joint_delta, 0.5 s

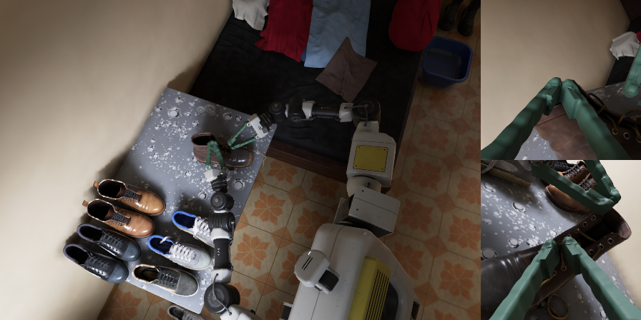R joints 135 84 -113 96 -2 39 25, 678 -434 129, 58 77 -25, 62 -22 75, 6. L joints 110 -16 -84 58 9 -12 -159, 740 -379 193, 54 -84 5, -58 -41 -71, 0. Torso joints 209. Camera 352 135 1540, 17 -34 -93, -93 -38 -4

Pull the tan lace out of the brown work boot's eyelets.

R499499500498502501501502 L498497498494498503501501
